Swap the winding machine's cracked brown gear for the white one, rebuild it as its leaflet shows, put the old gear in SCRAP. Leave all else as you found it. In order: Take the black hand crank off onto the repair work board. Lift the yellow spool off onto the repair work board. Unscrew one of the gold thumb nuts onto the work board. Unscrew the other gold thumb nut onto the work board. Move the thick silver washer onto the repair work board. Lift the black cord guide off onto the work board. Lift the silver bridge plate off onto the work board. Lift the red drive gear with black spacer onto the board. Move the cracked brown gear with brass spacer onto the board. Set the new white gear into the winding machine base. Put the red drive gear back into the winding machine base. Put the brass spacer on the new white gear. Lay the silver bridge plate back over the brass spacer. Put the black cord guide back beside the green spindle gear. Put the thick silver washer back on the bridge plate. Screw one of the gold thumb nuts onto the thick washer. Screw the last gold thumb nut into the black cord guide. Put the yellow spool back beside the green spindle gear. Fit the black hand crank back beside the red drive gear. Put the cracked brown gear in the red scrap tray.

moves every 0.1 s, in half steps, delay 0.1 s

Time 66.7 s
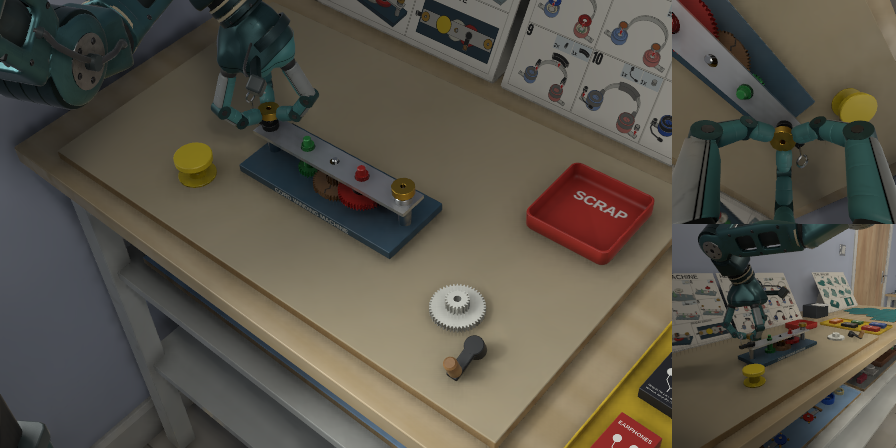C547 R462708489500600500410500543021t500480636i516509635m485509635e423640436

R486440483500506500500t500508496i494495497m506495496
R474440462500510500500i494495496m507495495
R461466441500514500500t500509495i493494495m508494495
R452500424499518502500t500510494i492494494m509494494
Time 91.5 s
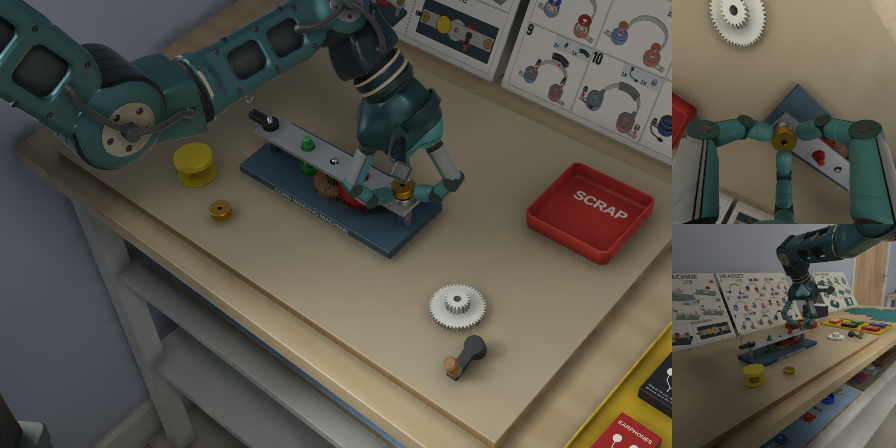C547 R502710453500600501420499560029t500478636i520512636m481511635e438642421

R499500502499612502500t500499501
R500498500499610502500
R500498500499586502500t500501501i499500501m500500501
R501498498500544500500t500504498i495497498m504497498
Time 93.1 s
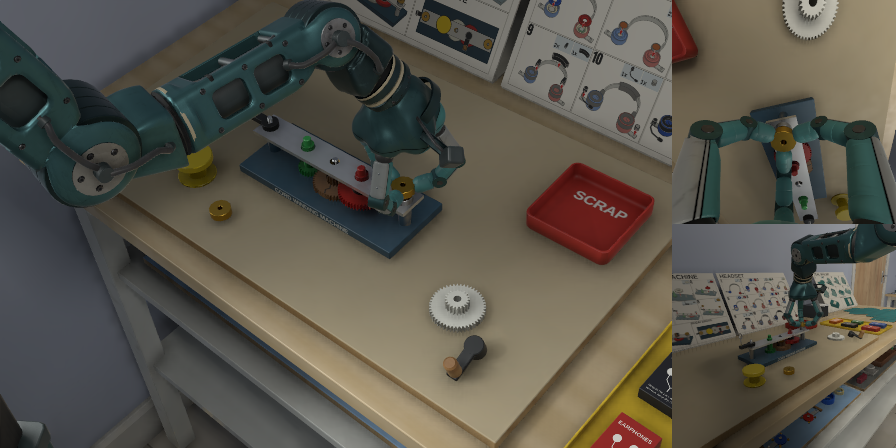C547 R502710453500600500401500483022t500480635i517510635m484509635e431648412

R502500501500490500500t500499500i501500500m499500500
R502500501500542500500t500499500m499501500
R500500500500580500500t500498500i502501500m498501500
R500500500500602500500
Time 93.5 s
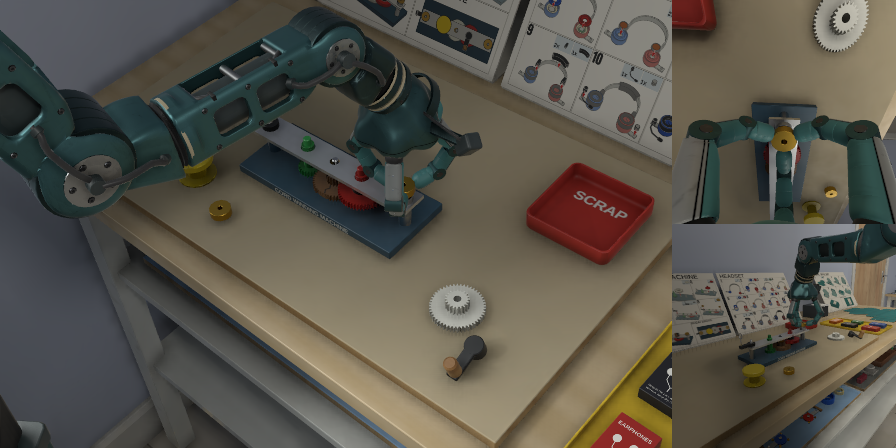C547 R502710453500600500404500472025t500479635i518510636m482510635e431648411

R500500500500610500500
R500500500498614499500
R500500500497616500500
R502498501499616502500m499501501
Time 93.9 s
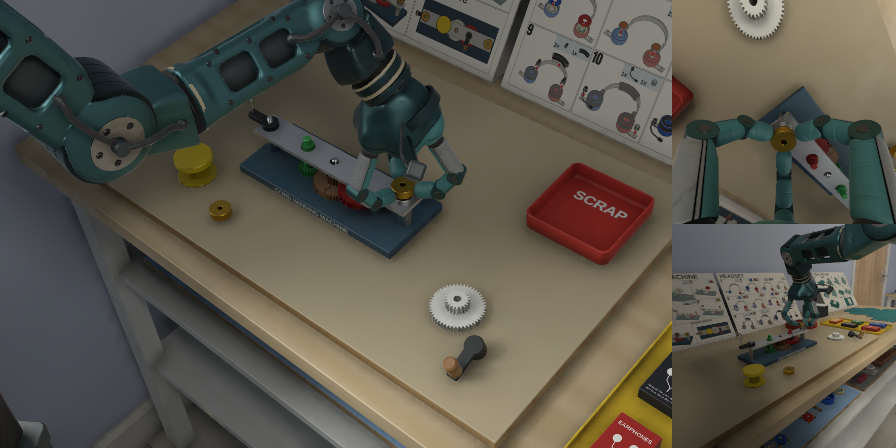C547 R502710453500600501411500546028t500477635i519511635m481511635e436644418

R500498500499614502500t500499501
R501500498499612502500
R501500498499610502500t500501501i500500501m500500501
R498498499499578502500t500501500m501500500
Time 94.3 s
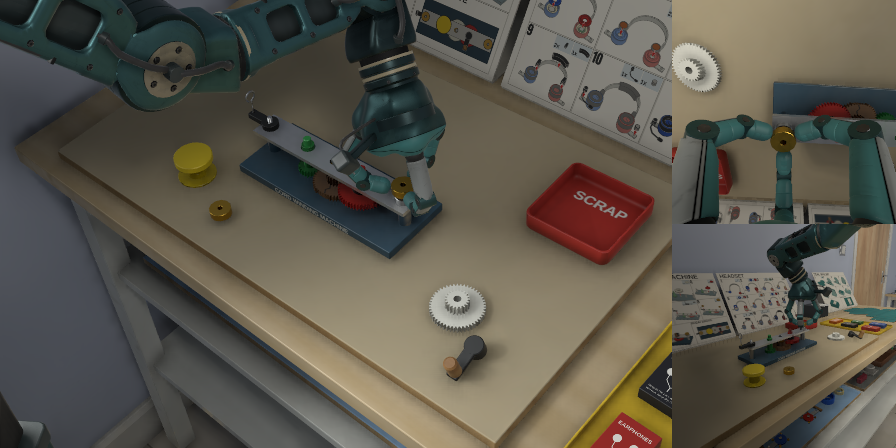C547 R502710453501600501474500596029t500477636i519511635m480511636e449633429

Rt500505498i494497498m506497497
R498498499500476500500t500510494i488493492m513493492
R500498500500426500500t500513492i484491488m516491488
R499498502500398500500t500508495i489494493m509495494
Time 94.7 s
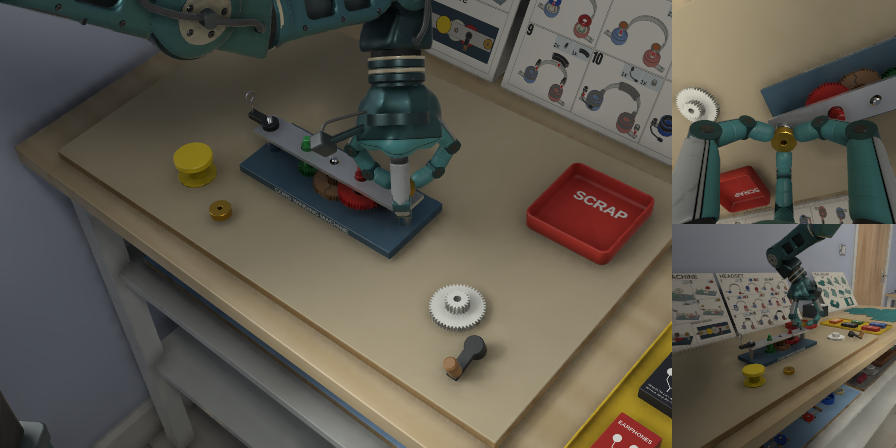C547 R502710453500600500501500600023t500480636i517510635m484509634e454627432

R499498502500388500500
R500498500500386500500i490494493m510494494
R500498500500384500500
R500498500500386500500t500507496i491495493m509495494
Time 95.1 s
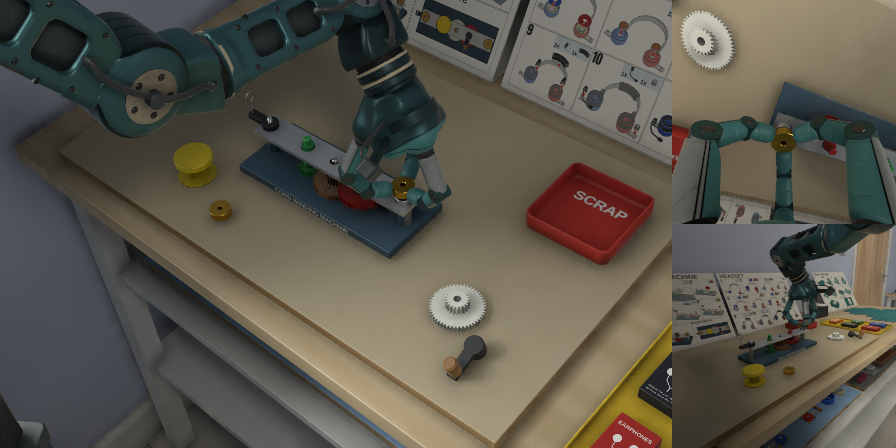C547 R502710453499600500430499572022t500480635i517510635m484509634e441640423

R500498500498386499500t500506497i492495495m507496496
R500498500500388497500t500505497i493496495m506496496
R500498500501394498500t500504498i494497496m505497497
R500498500501416498500t500502499i496498498m503498499
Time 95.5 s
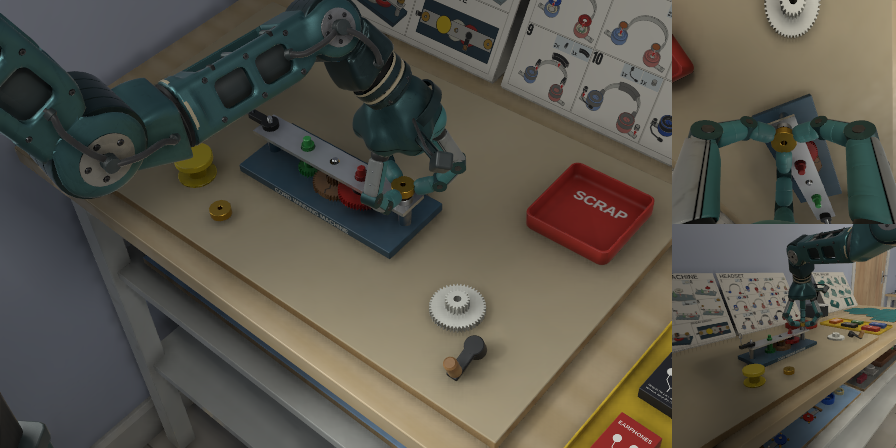C547 R502710453500600500400500498022t500480636i517510635m484509635e432647413

R500498500500454500500t500501500i499499500m501500500
R500500500500500500500t500499500i501500500m499500500
R500500500500550500500t500499499m499501499
R499500502500586500500t500498499i501501499m499501499
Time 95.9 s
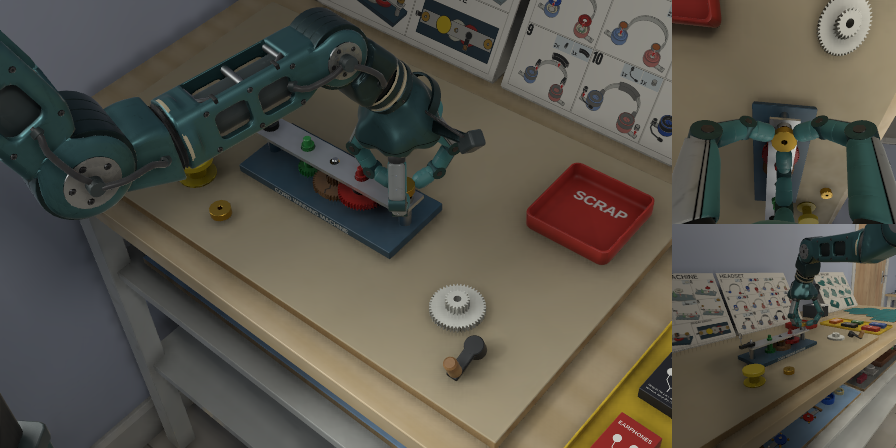C547 R502710453500600500407500463024t500479636i518510636m483510636e431648410

R499500502500604500500
R500500500500612500500
R501500498497614500500
R501500498497616500500
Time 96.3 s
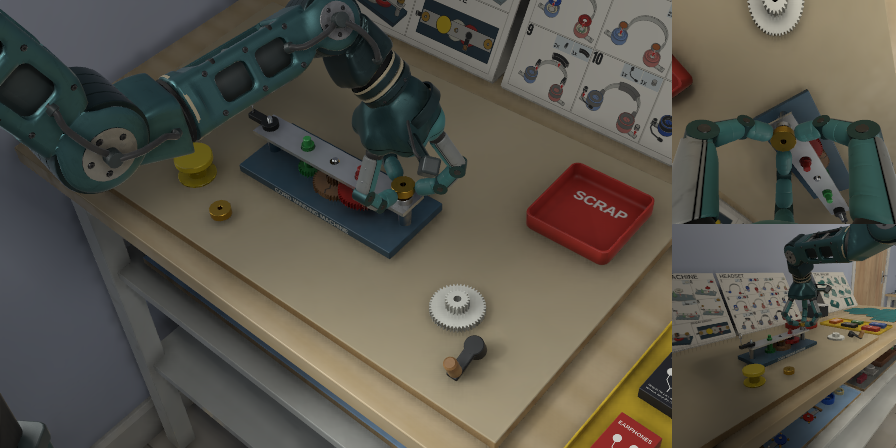C547 R502710453500600501405500531027t500477636i519511636m482511635e434645416

R500500500500616500500
R500500500500614500500
R500498500499612502500m499500500
R500498500499606502500t500500501i499499501m500500502
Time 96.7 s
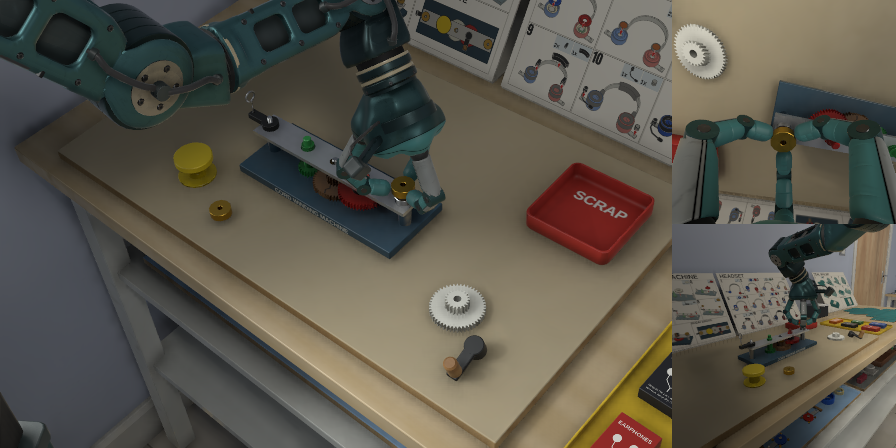C547 R502710453501600501459499591028t500477635i519511636m482511635e446636427

R500498497499570502500t500503500i498499499m502499500
R500498497499522502500t500508496i491495494m509495495
R498500499499464502500t500513493i484491489m515491489
R499500502500418500500i486492491
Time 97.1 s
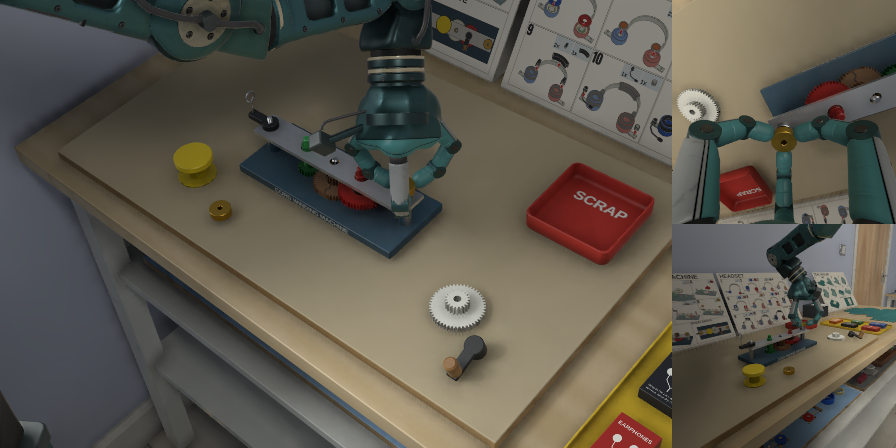C547 R502710453500600500508500600023t500480635i517510635m483510635e456626433

R499498502500394500500i486492491m513493491
R499498502500386500500
R499500502500384500500t500509495i488493492m511494492
R498500499501384498500t500507496i490494493m509495494
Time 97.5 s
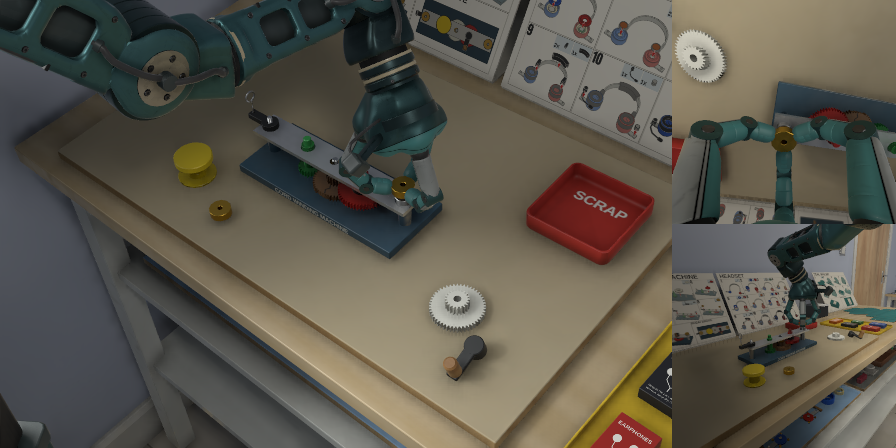C547 R502710453499600500444500583022t500480635i517510635m484509635e444638426

R498500499501384498500t500506497i492495495m507496496
R498500499501384498500t500505497i493496495m506497496
R498500499501388498500t500504498i494497496m505497497
R498500499501396498500
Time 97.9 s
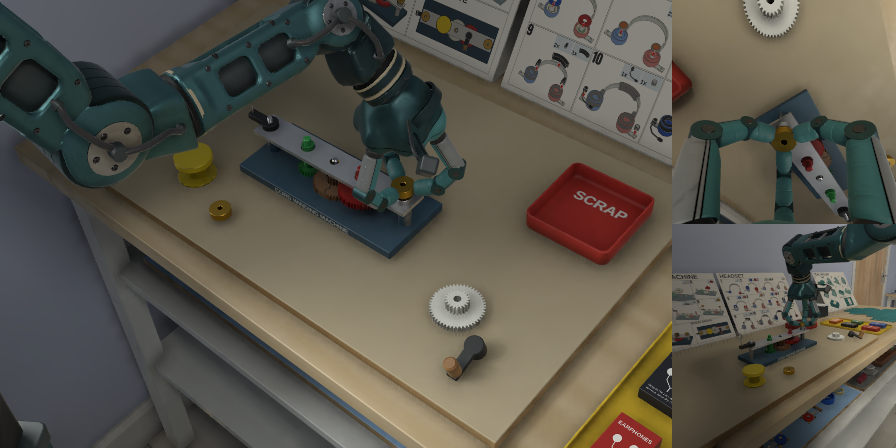C547 R502710453499600500401499514022t500480635i517510635m484509635e433646415

R500500500501420498500i495497497m504498497
R502500501501460498500
R502500501501488498500t500503498
hold
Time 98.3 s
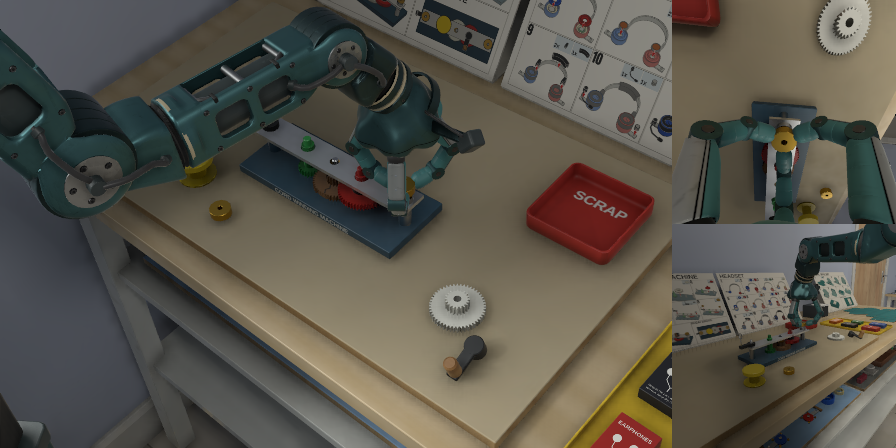C547 R502710453500600500408500460022t500480635i517510635m483510635e431648410

Rt500504498
Rt500502499i497498498m503499499
R500498500t500500501i499500500m501500500
R500500500500522500500t500499500i501500500m499500500
R500500500500562500500t500498500i501501500m499501500
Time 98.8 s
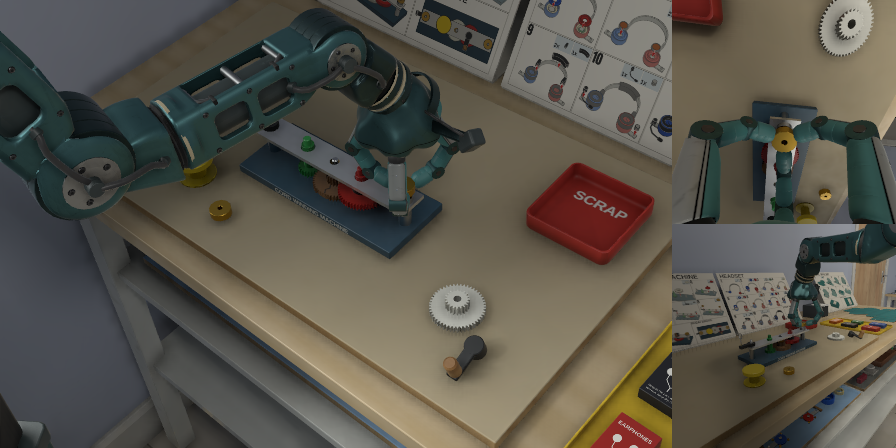C547 R502710453501600500409501459023t500480636i517510636m483510635e431648410

R500500500500592500500t500498499i502501499m498501499
R500500500500606500500
R500500503500612500500m499500500
R502500501500614500500t500499501i501500501m499500501
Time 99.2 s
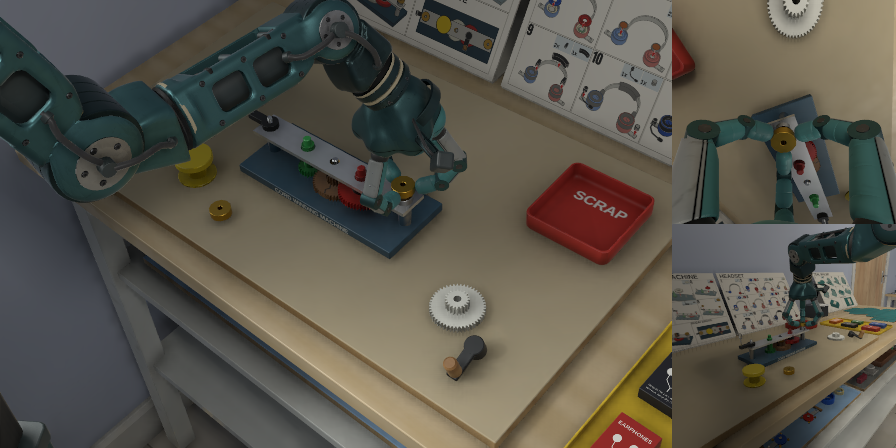C547 R502710453500600500401500515028t500478635i519511635m481511635e433646415

R502498501500614500500
R500498500500614500500
R500498500499614502500
R500500500499612502500m499500501
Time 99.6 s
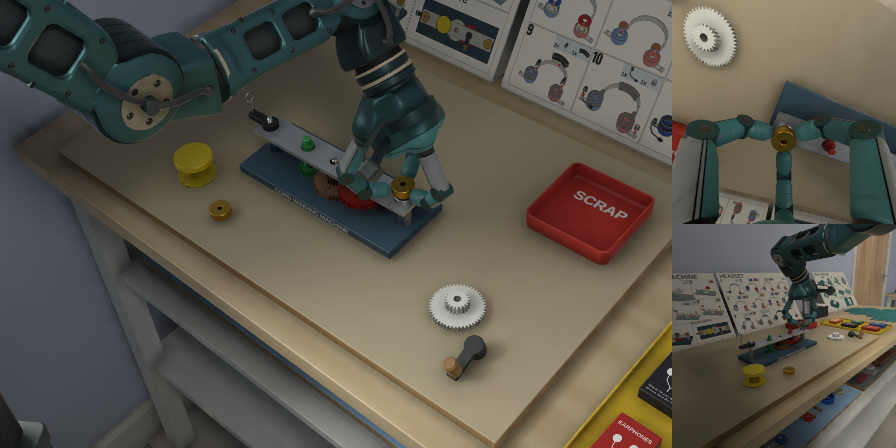C547 R502710453501600501444500583030t500477636i520512636m480511636e443639425

R500498500499600502500t500504500i498499501m502499501
R500498500499560502500t500503499i498499499m502499499
R500498500500512500500t500507497i491495495m509495495
R500500500502456501500t500501499i498499499m502499499
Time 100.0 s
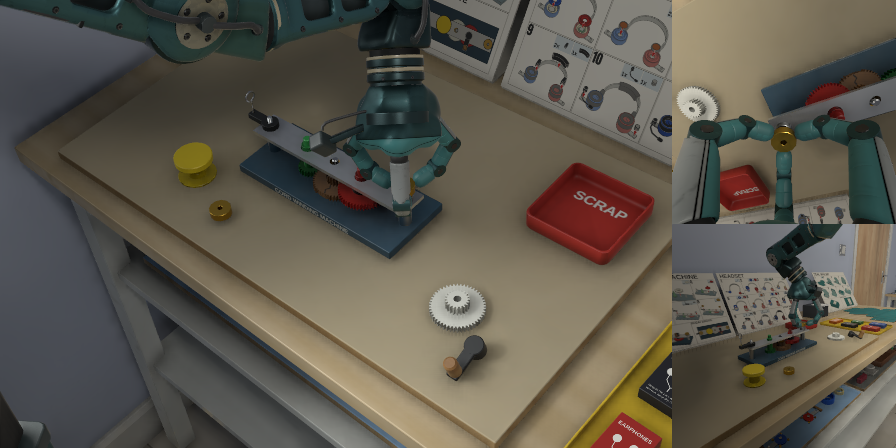C547 R502710453500600500507500600026t500479636i519511636m481511636e456626433

R499500502502414501500t500505497i493496496m506497497
R499498502500394500500t500508495i489494493m510494494
R500498500498392499500t500509495i488493492m511494493
R500500500498392499500t500509495i488493492
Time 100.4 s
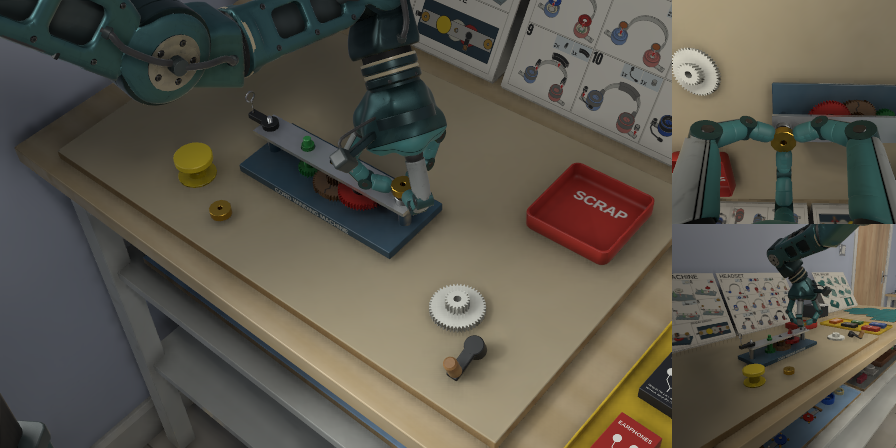C547 R502710453500600500459499591022t500480635i517510635m484509635e446635428

R500500500500392500500t500508495i489493493
R498500499501392498500t500507496i491495494m508495494
R500500500501402498500t500505497i493496496m507496495
R501500498500440497500i494496497m506496496
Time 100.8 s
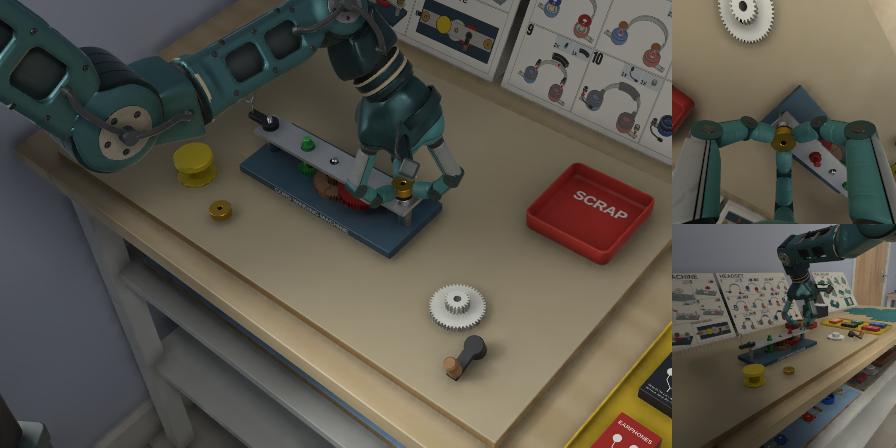C547 R502710453500600500406500535022t500480635i517510635m484509635e435645418

Rt500504498i495497497m505497497
R500500500500498500500t500503499i496497498m504497498
Rt500502499i498498499m502498499
R500498500t500503498i496497498m504497498
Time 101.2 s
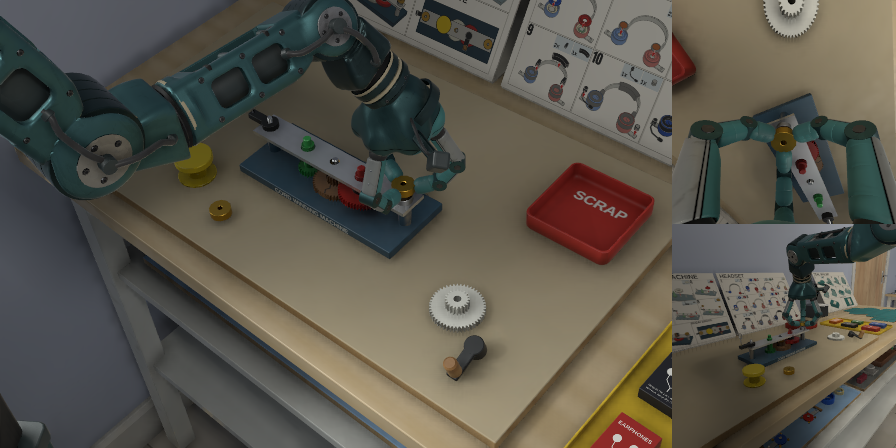C547 R502710453501600500400501509022t500480636i517510635m484509635e432647414

R500494500t500506496i492495495m507495495
R500492500t500508495i490494493m510494493
Ri490494493
hold
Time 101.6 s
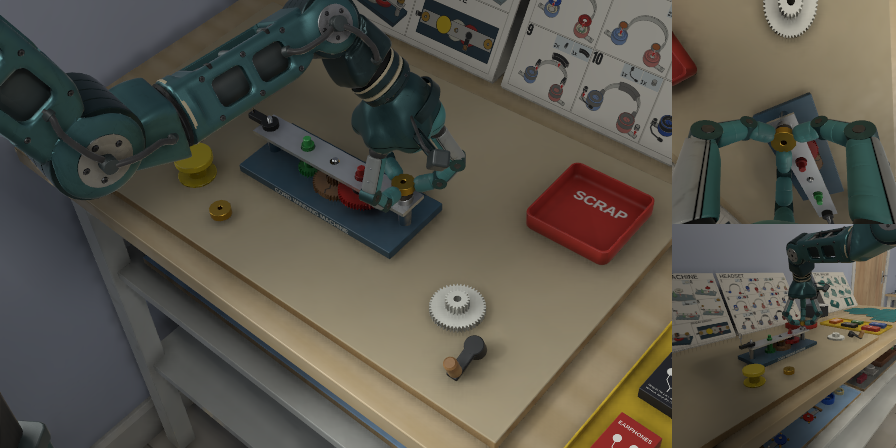C547 R502709453501600500400501510022t500480635i517510635m484509635e432647414

Ri491494494
hold
hold
R498484499500502500500
R494472495500504500500
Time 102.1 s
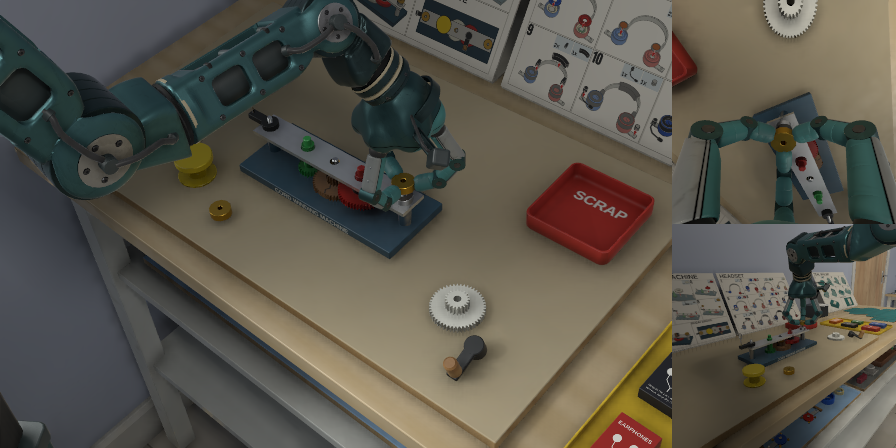C547 R502709453501600500400501510022t500481635i517510635m484509635e432647414

R479480482500510500500
R459502468500516500500
R444526455500520500500
R435544447499520502500i491494495m510493493
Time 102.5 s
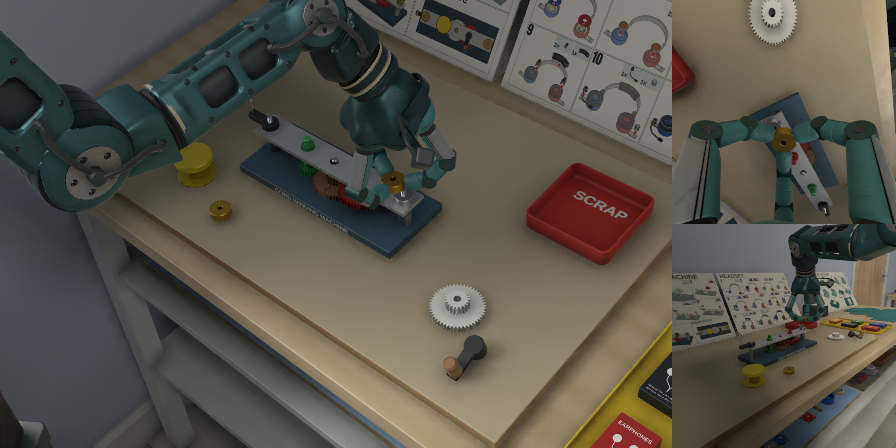C547 R498706449501600500401501517022t500480635i517510635m484509635e428649411

R433556445499520502500
R436560448500520500500
R450554457500516500500i491494495
R462548467500512500500i491494495m509493493
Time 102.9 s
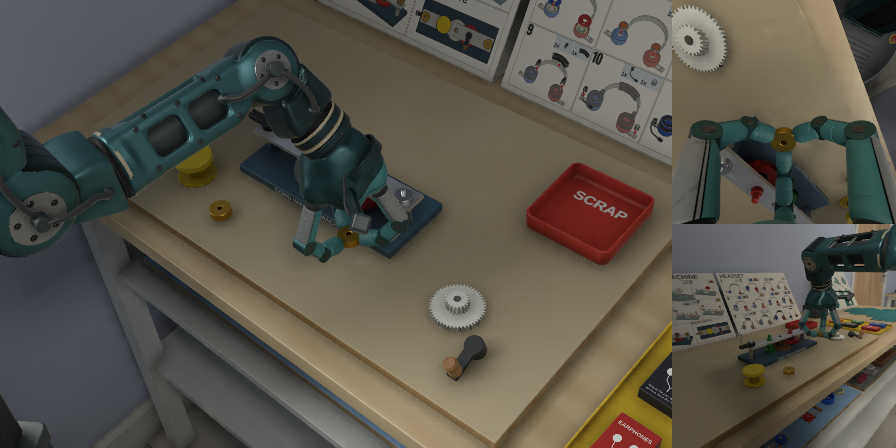C547 R484716439501600500405501531022t500480635i517510635m484509635e417652402

R480538483500508500500
R492528493
R500514500
Rt500507496i492494494m509493492
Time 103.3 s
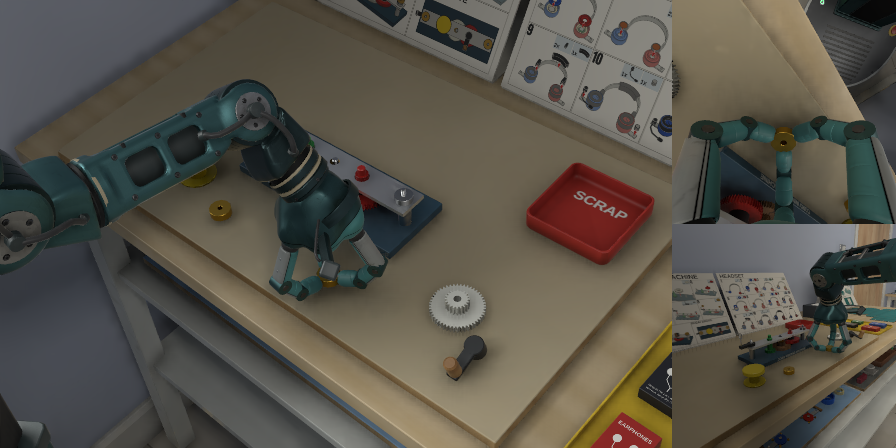C547 R479725434501600500407501537022t500480635i517510635m484509635e413653399

R500500500i492494495m509493493
Ri492494495m509493493
Ri492494495m509493493
Ri492494495m509493492
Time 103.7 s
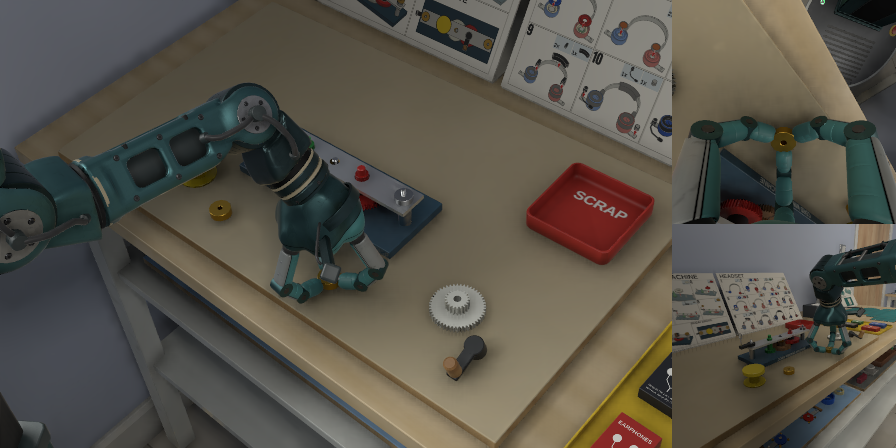C547 R479726434501600500407501537022t500480635i517510635m484509635e413653399

R499500502i492494495m509493492
Ri492494495m509493492
Ri492494495m509493492
R500500500i492494495m509493492
Ri492494495m509493492
Ri492494495m509493492
Rt500503498i496497497m505496496
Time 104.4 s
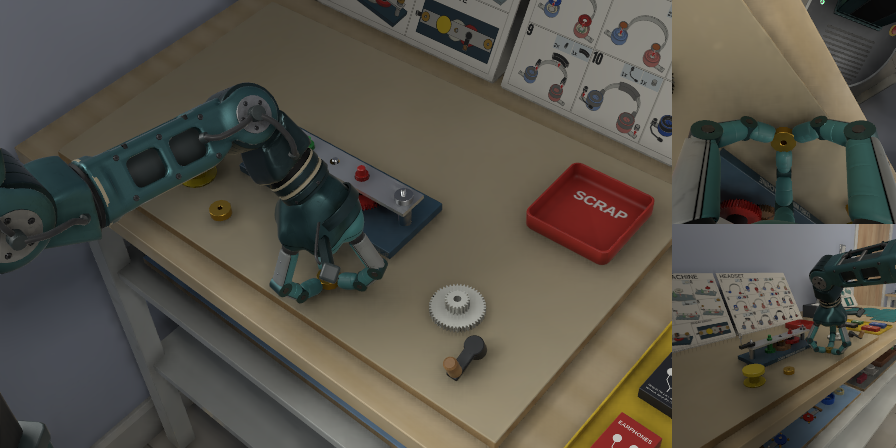C547 R479726434501600500407501537022t500480635i517510635m484509635e413653399

Rt500500501i499500500m501500500
R500500500t500499500i501500500m499500500
Rt500499500i501501500m498501500
Rt500498499i502501500m498501500
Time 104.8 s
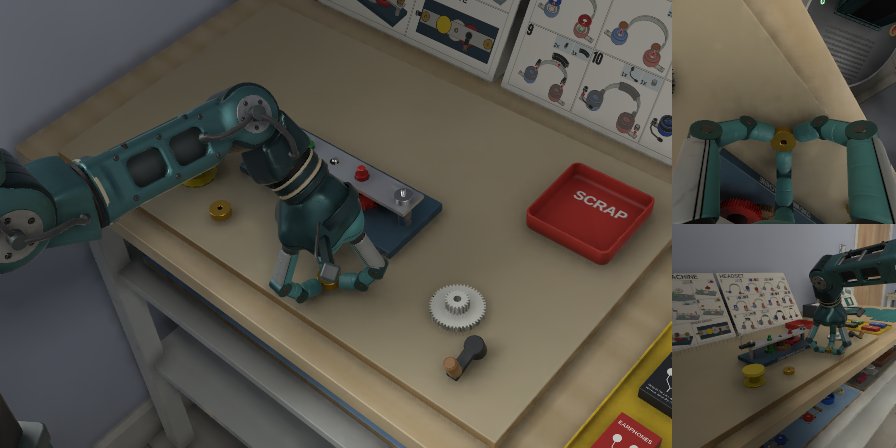C547 R479726434501600500407501537024t500479636i518510636m483510635e413653399

Rt500497500i502501500m498501500
Rt500496500i503502500m497502500
hold
Rm497502501
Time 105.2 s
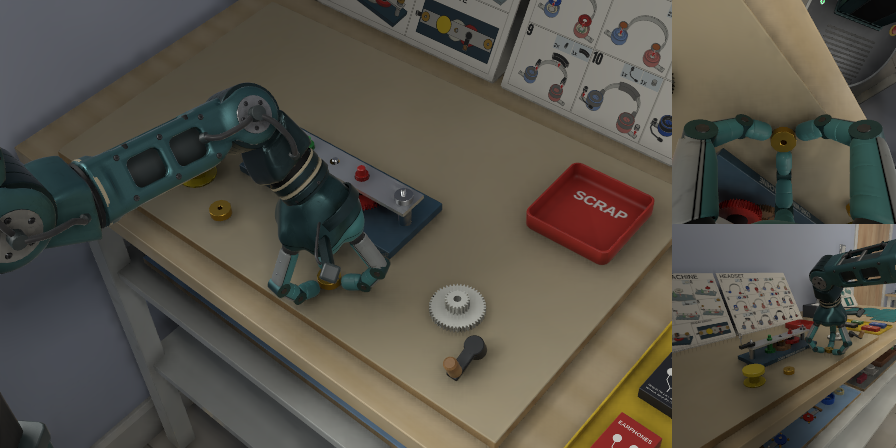C547 R479726434501600500407501537031t500475636i521512636m480511635e413653399

hold
R500488500
R500466500
R512444510t500501501i499500501m501500501
R530432526
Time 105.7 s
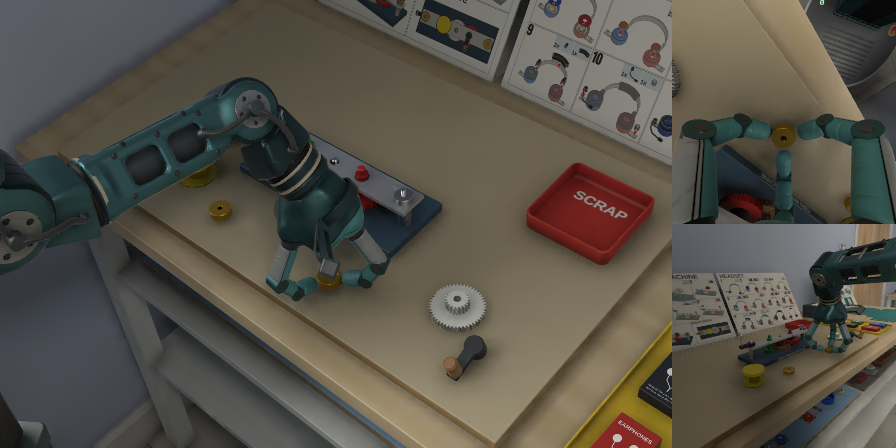C547 R479723434501600500407501537034t500474636i522513636m478513636e413653399

R553438543
R570456557t500501500
R576474562499502502500
R573484560
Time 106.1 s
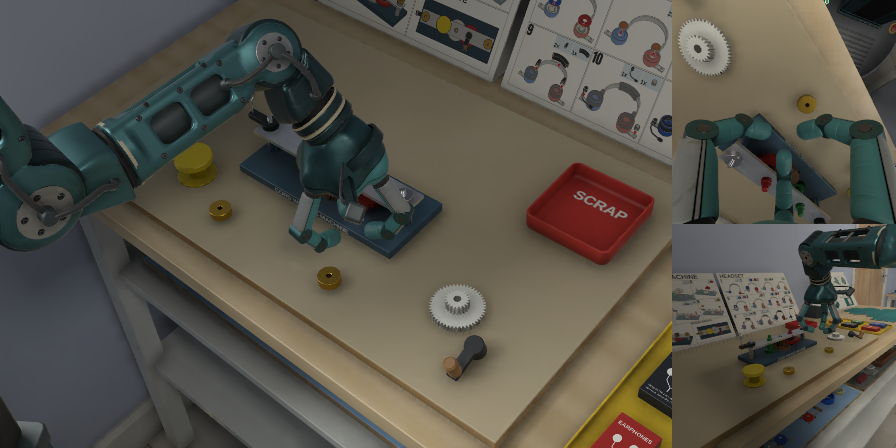C547 R489710442501600500407501537033t500475637i521512637m479512637e422651406

R557490547
R538492533501500498500
R520494517
hold
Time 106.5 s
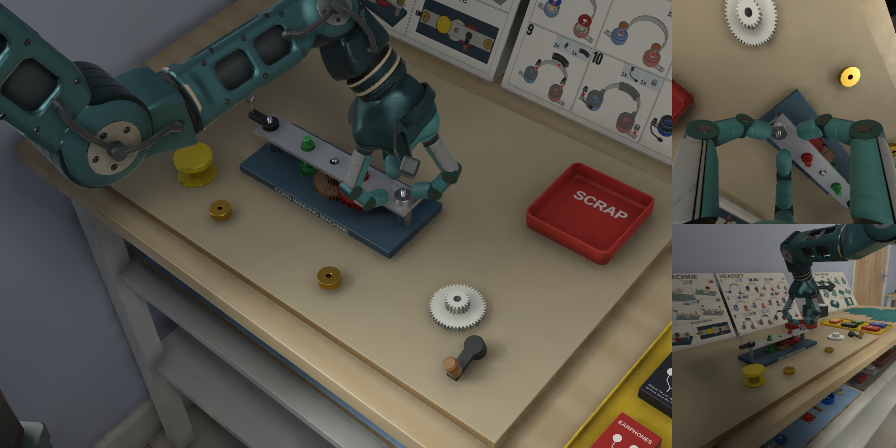C547 R501708452500600499407500538032t500476637i521512637m479512637e434645417

hold
hold
hold
hold
R500514500
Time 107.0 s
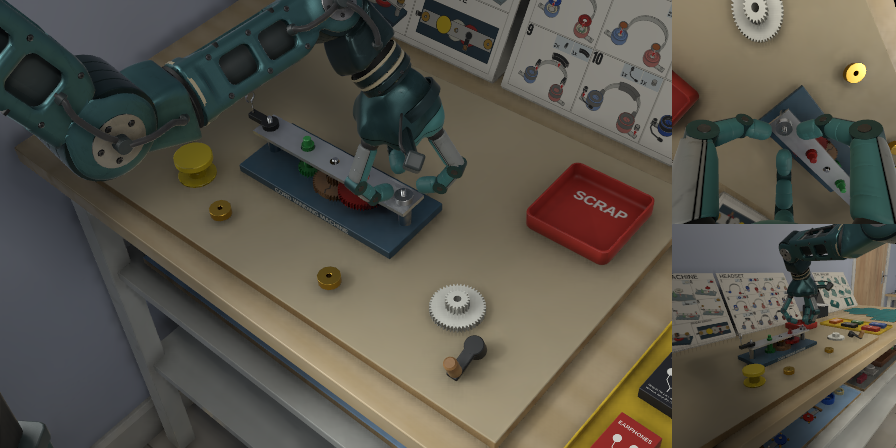C547 R502708453500600500407501538032t500476637i521512637m479512637e435645418

R500528500
R500530500
R500522500
hold
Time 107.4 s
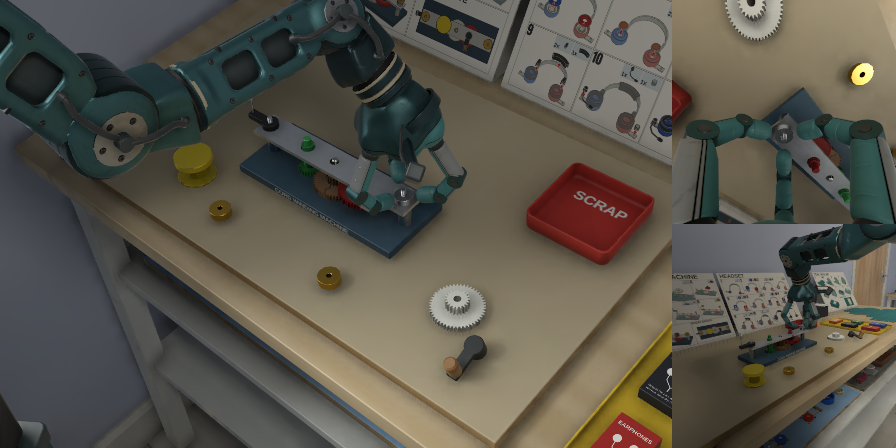C547 R502712453500600500407500538032t500476637i521512637m479512637e435645418

hold
R498502499t500503500i497498500m503498500
Rt500505500i495497500m505497500
hold
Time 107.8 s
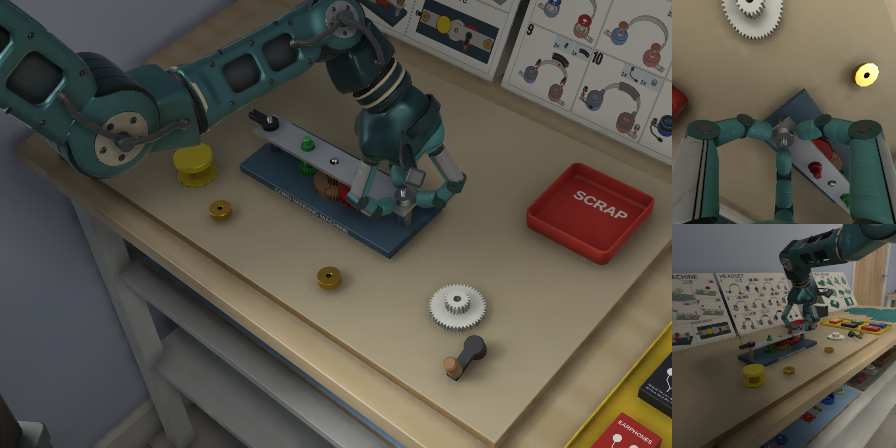C547 R502713453501600500407501538029t500477637i520511637m481511637e436644418

Rt500504500i496497500m504497500
Rt500504500i496497500m504497500
Rt500504500i496497500m504497500
Rt500500499i499499499m501499499
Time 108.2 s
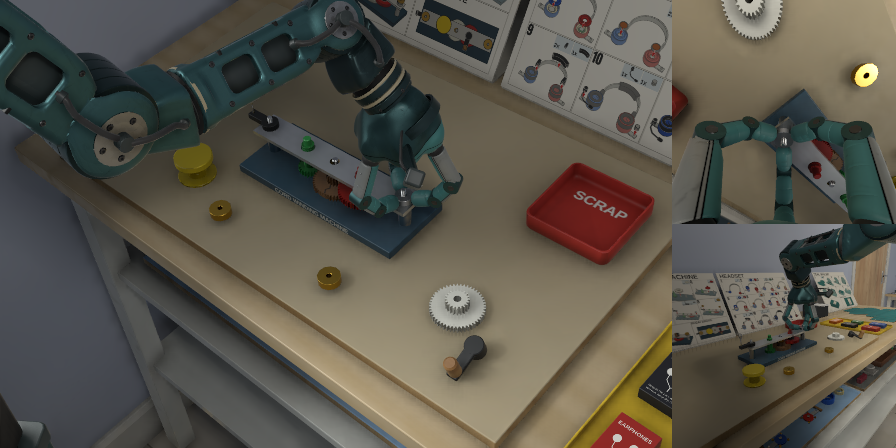C547 R502713453501600500407501538018t500482637i515509637m485508637e435645418

Rt500501498i496498497m504498497
Rt500502497m504498496
Rm504498497
Rm503498498
Rt500502499
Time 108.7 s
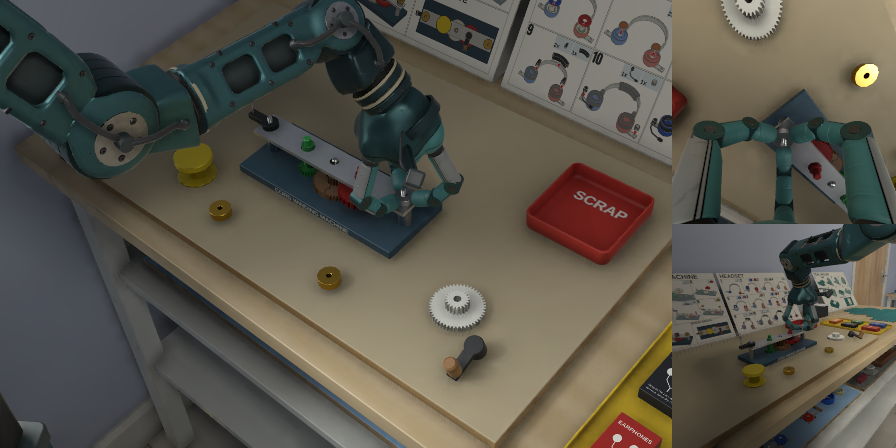C547 R502714453500600500407500538017t500482636i514508636m486508636e435645418

hold
R502496501
R502480501
R500462500
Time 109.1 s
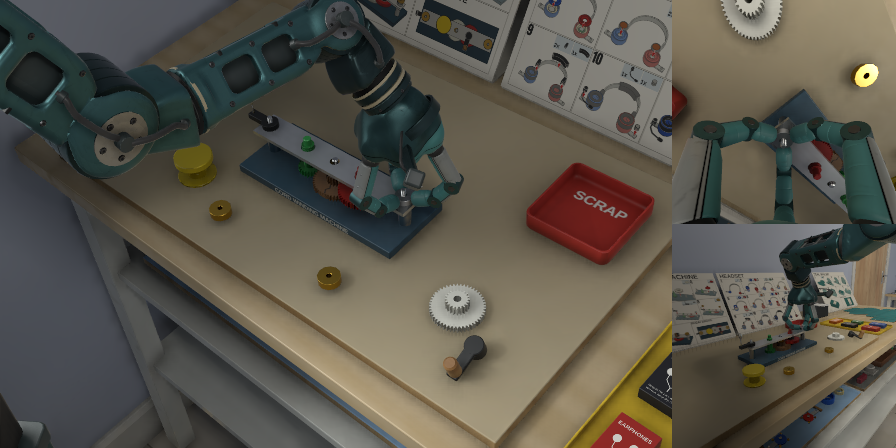C547 R502713453500600500407500538017t500482636i514508636m486508636e435645418

R498454493500502500500
R494462482500504500500
R487488460500508500500
R481516439500512500500
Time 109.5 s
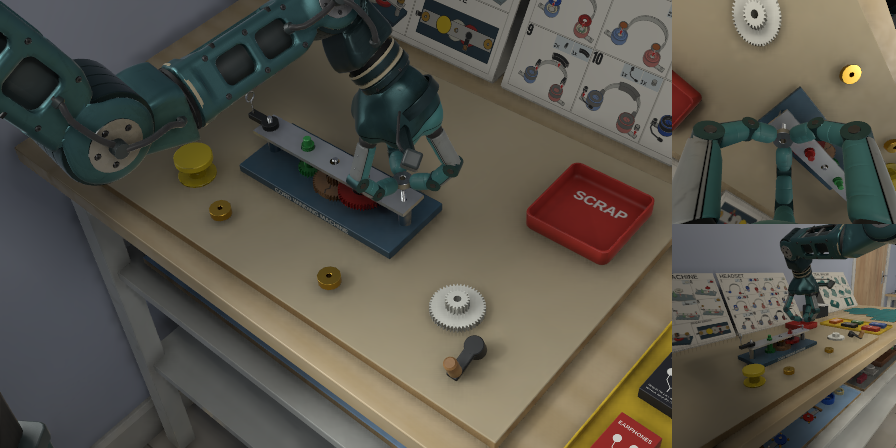C547 R502705451501600500408501539017t500482636i514508636m486508636e434646416

R477538425500514503500
R476550421499514502500
R474556423500516500500
R476556427500516500500
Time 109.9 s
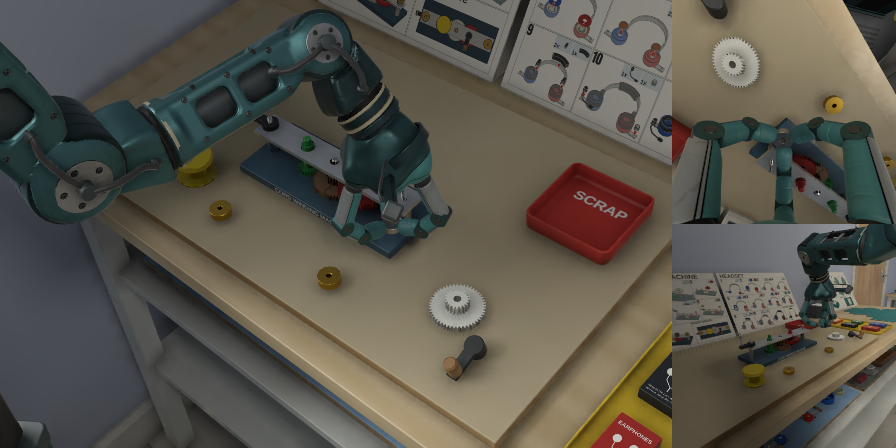C547 R497712437500600500412500547017t500482636i514508636m486508636e427649408

R481552439500512500500
R485548456498508499500
R491538477
R497528492
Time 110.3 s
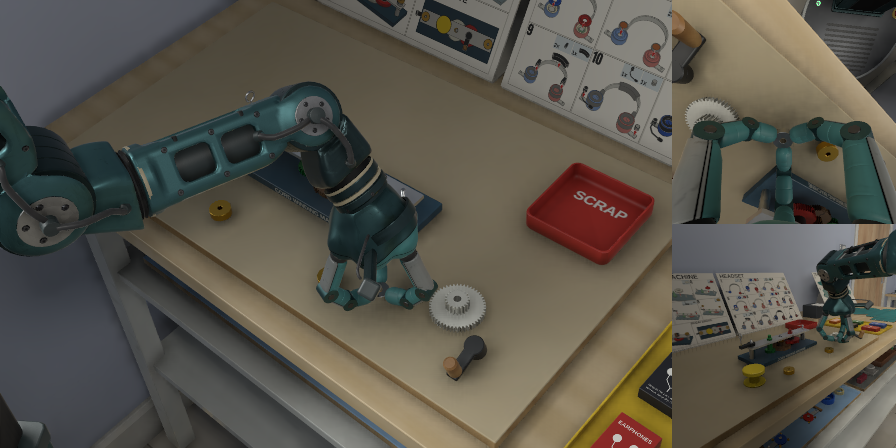C547 R493723424500600500417500555017t500482636i514508636m486508636e422651402

hold
R502504501
hold
hold
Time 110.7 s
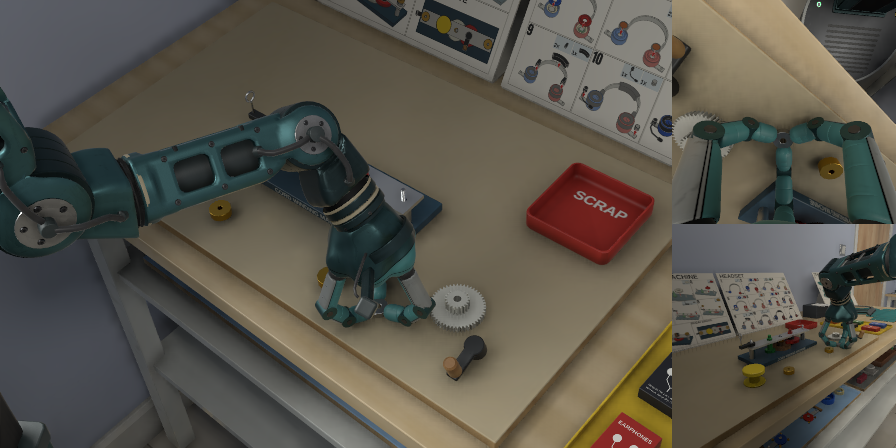C547 R493726423500600500417500556017t500482636i514508636m486508636e422651402

Rt500501499i498498498m502498499
Rt500501500i499499500m501499500
Rt500499500i501500500m499500500
Ri501501500m499501500
Rt500498500i502501500m498501500
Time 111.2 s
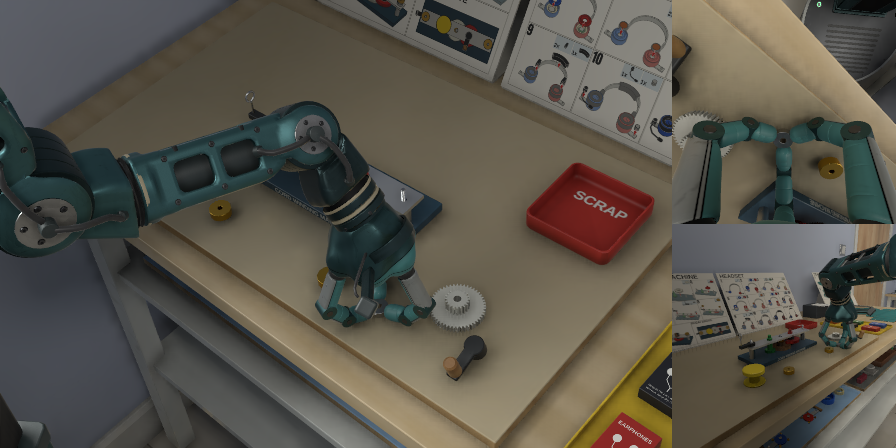C547 R493726423501600500417501556019t500481636i515508636m485508636e422651402

Rt500497500i503501500m497501500
Rt500495500i505503500m495503500
Rt500494501i506503501m494503501
Rt500495501i506503501m494503501
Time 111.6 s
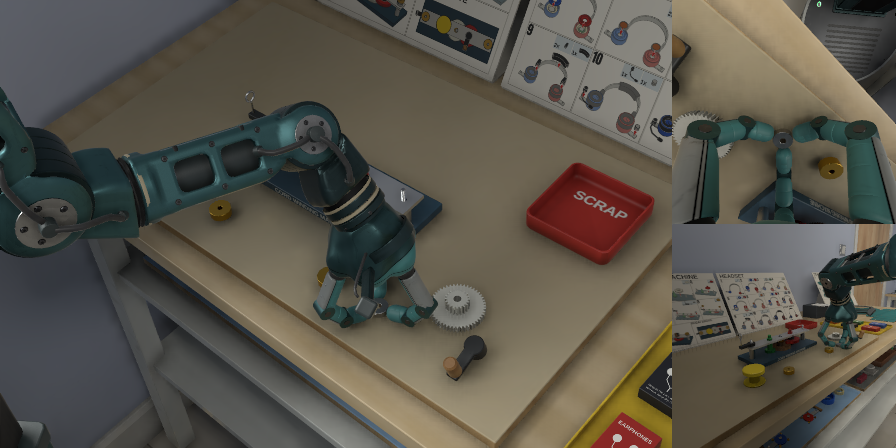C547 R493726423500600500417500556026t500477636i518510635m482510635e422651402

hold
R500498500t500498501i503502501
R499482502m498501501
R496462507t500501500i500500501m500500501
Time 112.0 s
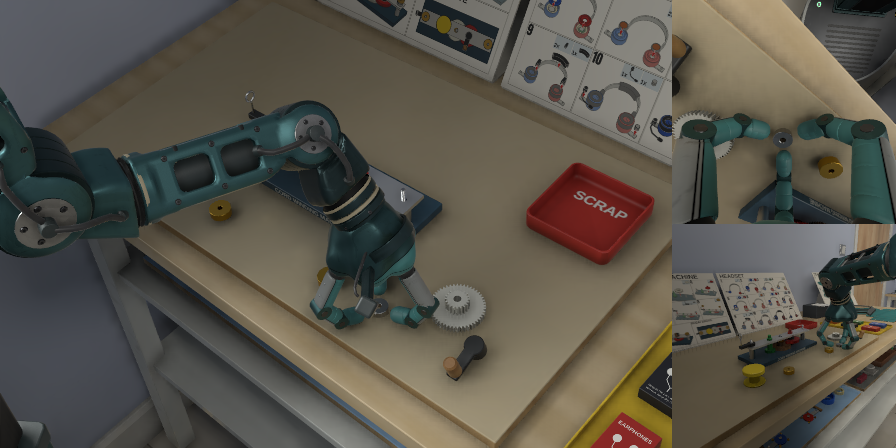C547 R493726423500600500417500556036t500474637i523513636m478513636e422651402

R485450529t500502500i499499500m501499500
R473450556500498500500i498499500
R465460578500496500500t500501500
R461470588502494501500
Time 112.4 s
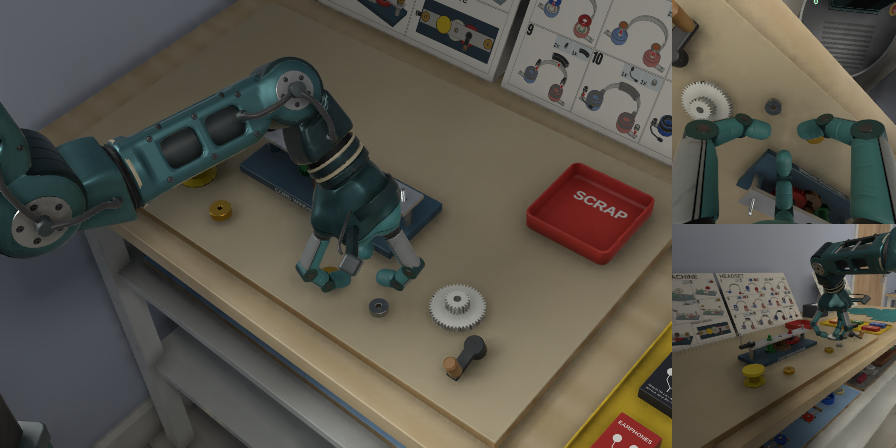C547 R489716431501600500416501555033t500475637i522512637m478513636e420652403

R457476593500494503500
R457478593500494503500
R457478593500494500500
R457478593502494501500
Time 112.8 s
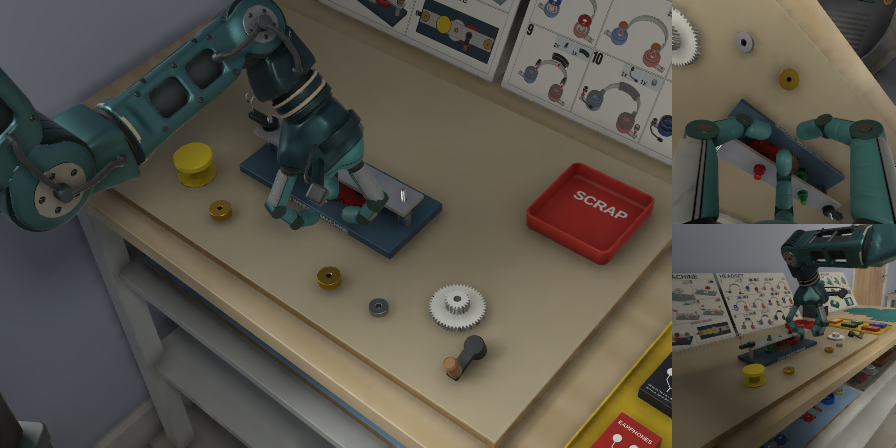C547 R480711450501600500414501551033t500475637i521512637m478512636e421651409

R457478593
R457478593502496501500
R457478593500494500500
R459478591500494500500
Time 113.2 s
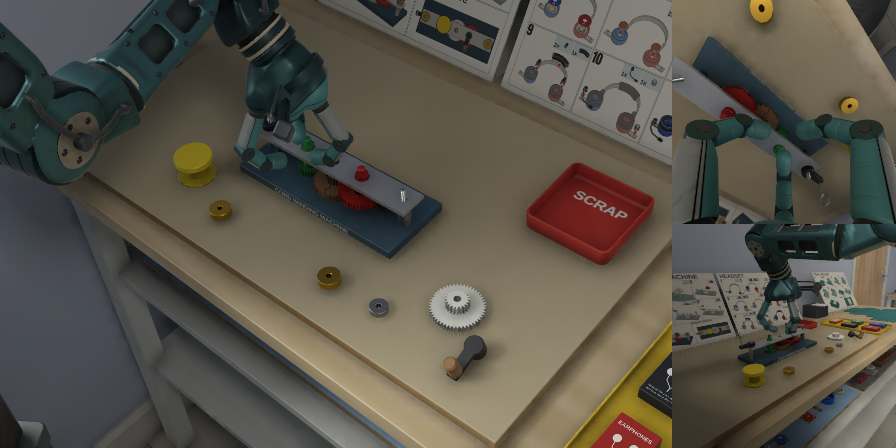C547 R471706470501600500412501548033t500475637i521512637m478512636e422648420

R462480584502494501500
R467484572
R475488550
R484492531500498500500
